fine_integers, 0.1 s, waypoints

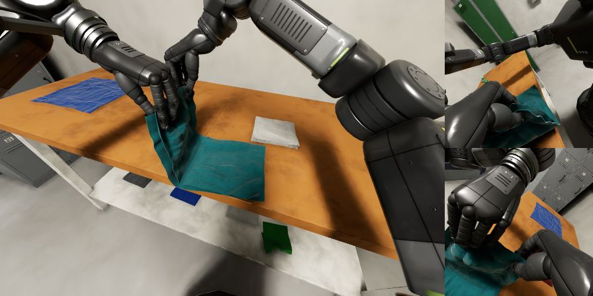R 585 11 1043, -7 8 -99, 37 93 5, 0, tips 17 40 125, 23 52 126, 8 50 127, -13 47 121, -27 49 110. L 473 53 1039, -13 -19 -97, 34 92 -22, 0, tips 14 -42 126, 21 -53 126, 2 -50 126, -12 -47 122, -28 -49 109. Head -10 30. Camera 206 -15 1212, 71 -15 -69, -16 -99 4
58518,1145,104328,-5765,-30036,-1032,0,1740,3957,12540,2311,5212,12616,831,5014,12717,-1253,4697,12120,-2717,4914,10957,47303,5330,103947,-5397,-29825,3183,0,1399,-4211,12554,2139,-5289,12640,153,-4957,12604,-1228,-4721,12187,-2761,-4899,10922,-1707,5192

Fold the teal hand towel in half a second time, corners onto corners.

56865,-2629,104328,-5744,-30009,-1427,0,1945,7506,10764,1885,3318,11720,458,3713,12061,-1249,4676,12110,-2799,4995,10954,45651,1555,103947,-5203,-29771,3542,0,1938,-7907,10767,1907,-2976,11599,460,-3941,12063,-1228,-4725,12191,-2759,-4946,10918,-1732,5194
